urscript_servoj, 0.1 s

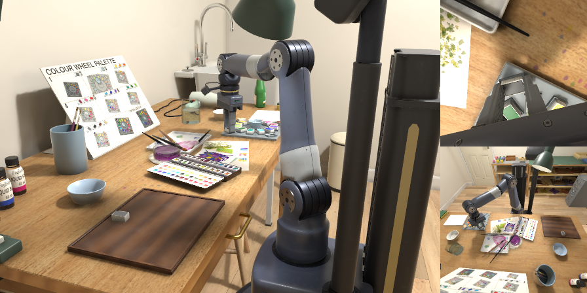R joints 42 19 74 0 87 -87, 374 -287 29, 0 -1 -100, 71 -71 1, 29. Torso joints 128. Base. Camera -57 970 402, 33 -89 -32, -94 -35 -1
servoj([0.7365, 0.3301, 1.2838, -0.0068, 1.5220, -1.5222])
rq_move(188)
set_torso([0.128])
set_base([0.000, 0.000, 0.0000])

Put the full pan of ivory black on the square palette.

servoj([0.7364, 0.3313, 1.2857, -0.0066, 1.5195, -1.5218])
rq_move(153)
